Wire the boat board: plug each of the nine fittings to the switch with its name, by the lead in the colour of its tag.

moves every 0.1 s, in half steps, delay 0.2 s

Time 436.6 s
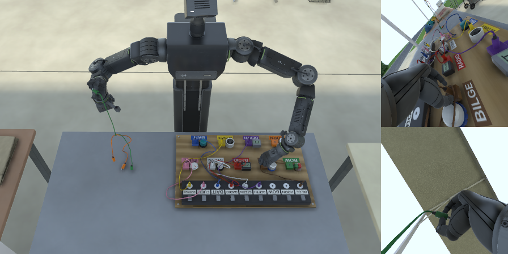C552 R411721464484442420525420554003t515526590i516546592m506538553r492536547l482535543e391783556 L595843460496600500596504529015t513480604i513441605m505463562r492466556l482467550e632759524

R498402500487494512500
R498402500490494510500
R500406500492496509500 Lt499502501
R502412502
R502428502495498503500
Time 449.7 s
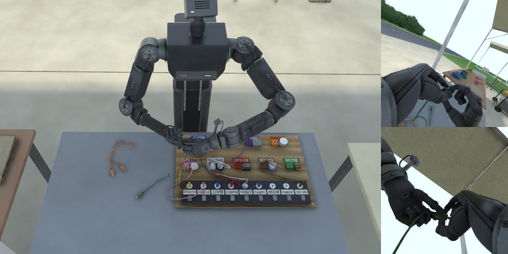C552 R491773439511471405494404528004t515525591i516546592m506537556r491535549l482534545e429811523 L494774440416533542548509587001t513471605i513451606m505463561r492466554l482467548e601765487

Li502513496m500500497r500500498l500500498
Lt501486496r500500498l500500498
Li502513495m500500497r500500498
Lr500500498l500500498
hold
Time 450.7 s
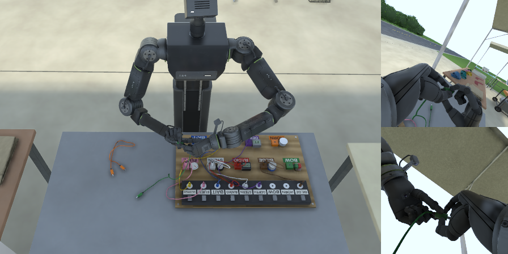C552 R491773439511471405494404529004t515525591i516546592m506537556r491535549l482534545e429811523 L494774440416533542548509587001t513470605i515451606m506463554r491465548l482466544e601765487

Lt500504499i499497499m500501506r500500503l500501505
Lt500509500i499491500m500501505r500501507l500501504
Lt500510500i499491500
Li499492500m500500503l500500501
Lt499503500i499497500m500500503l500500501
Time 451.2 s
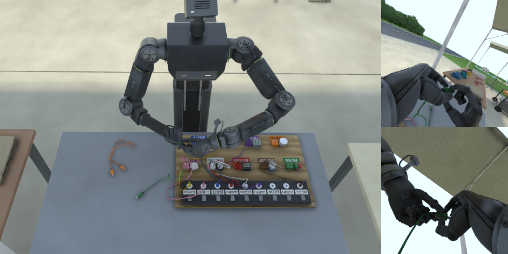C552 R491773439511471405494404529004t515525591i516546592m506537556r491535549l482534545e429811523 L494774440416533542548509587008t513475604i513446605m506464558r491466553l482467548e601765487

Lt500501500m499500504
Li500501500m499499505l501500501
Lm499499505l501500501
Rt500502498i500496498
Rt500503498 Lm500499503l500500501
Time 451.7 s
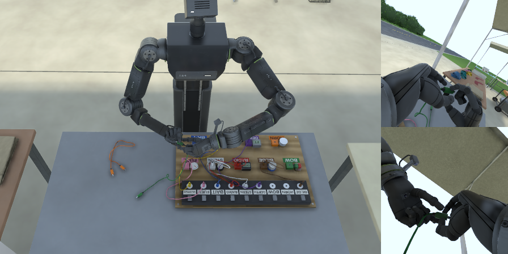C552 R491773439511471405494404529004t515525591i516546592m506537556r491535549l482534545e429811523 L494774440416533542548509587016t513480604i513440606m505464562r491466555l482467549e601765487

Ri501495498m500500499
Rt501504498i501494497r500501499l500501499 Lm500499501
Ri501493496m500501498r500501498
Rt501505497i501492495
Rm500501498l500501499 Lt500496500i500504500m500500499
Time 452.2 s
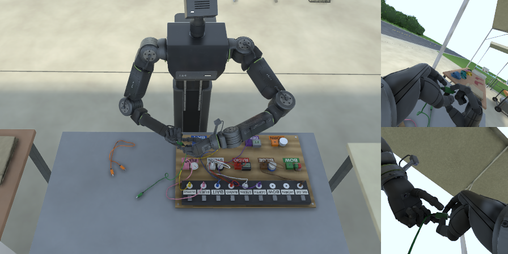C552 R491773439511471405494404528003t514526590i515547592m506537555r491535549l482534544e429811523 L494774440416533542548509587016t513481604i513441605m505463564r491466555l482467550e601765487

Rt501503498i501494497r500501499 L498502502t500495500i500505500m500501498
Rt501501499i501496499 Li500505500
Rm500499501r500500501l501499501 Lt500496500i500506500
Rt500500499i501495498m500499502 Lt500496500i500506500
Rm500499503r500499502l501499502 L500500502t500496500i501506500
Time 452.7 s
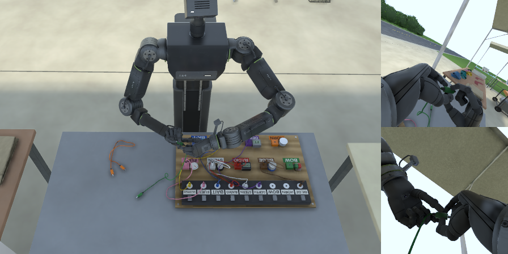C552 R491773439511471405494404528004t515526590i515547593m506538553r491536547l481535543e429811523 L494774439416533542548509587009t513476604i513446606m505464562r491466555l482467550e601765487

Lt500496500i501503500
Lt500496500i500501499
Lt500499500i500504499
Lt500495498i501509497
Lt501491497i502513496m500500498r500500498l501500498
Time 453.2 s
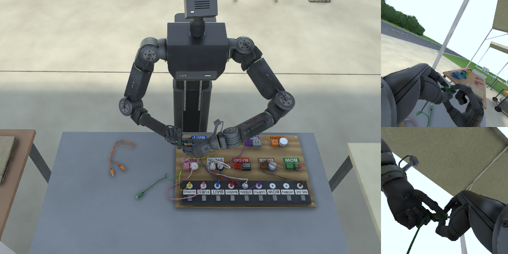C552 R491773439511471405494404528004t515525590i516546593m506537556r492535550l482534545e429811523 L494774439416533542548509587003t513472605i513449606m505464562r491466555l482467550e601765487

Lt501488496i503515495m500500497
Lr500500497
Li502514495m500500497l501500498
R500500502 Lr500500498
Lm500500497r500500498l500500498
